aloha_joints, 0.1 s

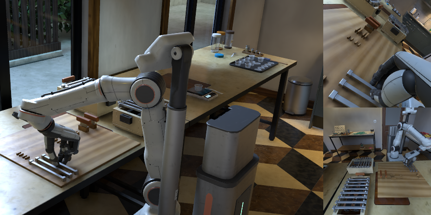R joints -24 5 109 -65 102 92, 498 51 31, -1 0 -100, -2 -100 0, 5, tips 21 50 176, 33 77 178, 9 77 177, -14 57 89, -30 56 80. Torso joints 237. Base. Camera -575 1062 867, 49 -79 -38, -83 -55 8
[-0.413, 0.086, 1.911, -1.133, 1.780, 1.606, 0.04, 0.021, 0.050, 0.176, 0.033, 0.077, 0.178, 0.009, 0.077, 0.177, -0.014, 0.057, 0.089, -0.030, 0.056, 0.080, 0.237, 0.000, 0.000, 0.000]

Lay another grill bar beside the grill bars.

[-0.413, 0.087, 1.911, -1.134, 1.780, 1.606, 0.00, 0.023, 0.066, 0.171, 0.032, 0.069, 0.175, 0.008, 0.069, 0.174, -0.014, 0.057, 0.084, -0.029, 0.057, 0.077, 0.237, 0.000, 0.000, 0.000]
